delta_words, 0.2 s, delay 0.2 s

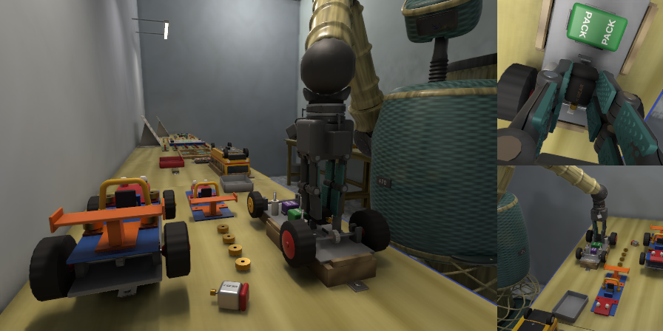R 128 152 456, 0 100 0, 95 0 31, 27. Camera 246, 0 18 98, 100 0 0

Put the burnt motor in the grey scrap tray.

R left 14 up 47 away 37 tipaway 0 close 10
